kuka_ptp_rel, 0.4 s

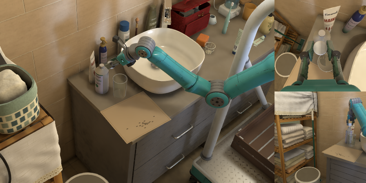R joints 54 34 90 -10 -80 -168, 734 -666 210, 26 -65 -71, -93 -37 0, 31. Camera 1556 332 1340, -50 -49 -71, -75 66 7

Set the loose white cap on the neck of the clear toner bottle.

PTP_REL {A1 0.77, A2 0.85, A3 -1.59, A4 0.53, A5 0.85, A6 -0.53}
GRIP(25.2)
